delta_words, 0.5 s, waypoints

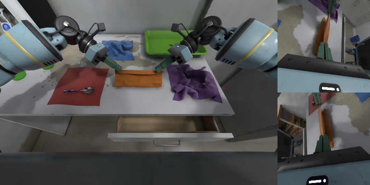R 85 303 315, -76 59 -27, 0 42 91, 2. L -87 303 318, 76 59 -25, 1 -40 -92, 2. Base. Head 0 57. Camera 496, 0 84 54, 100 0 0

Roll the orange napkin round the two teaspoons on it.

R down 34 away 27 tipnear 4 open 2 L down 34 away 27 tipnear 4 open 2 B500500500 E499499
